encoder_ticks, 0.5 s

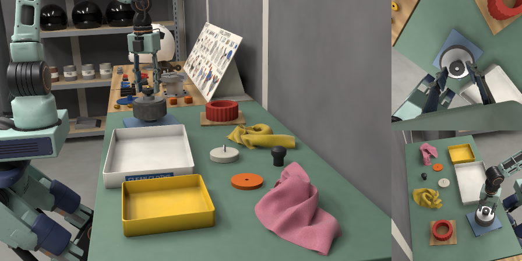R joints 95 -13 108 117 14 60 -53, 387 131 148, 0 0 -100, 86 -51 0, 55. Torso joints 231. Base. Camera 378 -1388 480, 11 94 -31, 99 -12 -4
3125,1905,3275,3378,2208,2728,1443,55,231,0,0,2048

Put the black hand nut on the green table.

3048,1769,3110,3379,2364,2779,2017,55,230,0,0,2048
